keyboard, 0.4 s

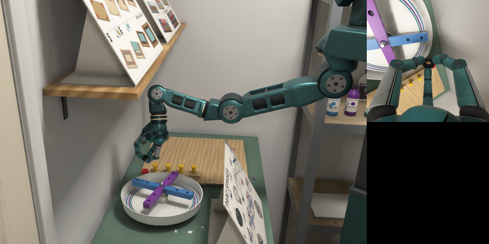R -130 688 1309, -34 93 16, -50 -32 81, 21, tips 0 -17 152, 17 10 152, -18 10 152. Base. Camera 869, 0 39 92, 100 -1 0

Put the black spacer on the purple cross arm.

> d42 f18 s51 k10 e19 l13 x15
